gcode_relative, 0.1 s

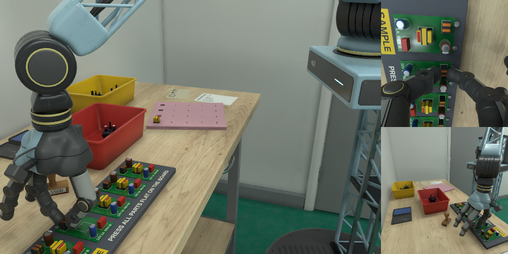R 746 452 44, 4 -1 -100, 95 -31 4, 6, tips 0 -17 176, 30 100 174, 0 13 178, -30 101 174. Camera 507 962 431, 2 -92 -39, -100 -2 0

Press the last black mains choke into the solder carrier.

G91 G1 X0.1 Y0.1 Z-0.4 A0.0 B0.0 C0.0 S0.0
M100 (thumb) 0.0 2.2 -1.1
M100 (index) 0.0 1.7 -1.1
M100 (middle) 0.0 -4.0 -2.4
M100 (ring) 0.0 1.2 -0.6
